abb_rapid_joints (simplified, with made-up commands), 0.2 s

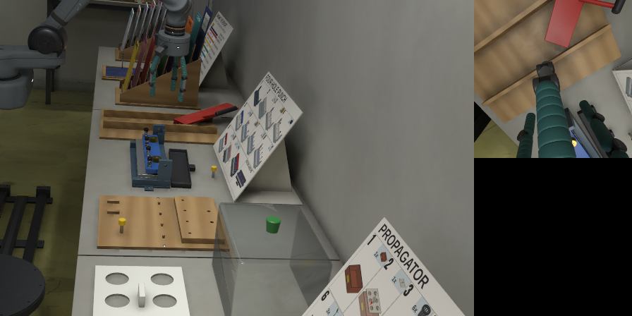R joints -17 21 27 92 -15 72 -128, 590 42 142, 0 8 -100, 98 19 1, 91. Torso joints 711. Base. Camera 387 -2070 742, 20 92 -35, 98 -17 12
MoveAbsJ [-16.8,21.1,27.0,92.4,-14.6,72.2,-127.8], v10, fine, tool0;
g_MoveTo 91.1;
Set_torso [710.8];
Set_base [0.0,0.0,0.0];

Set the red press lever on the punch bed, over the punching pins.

MoveAbsJ [-16.7,21.2,27.0,92.4,-14.5,72.2,-128.1], v300, fine, tool0;
Set_base [0.0,49.7,0.0];
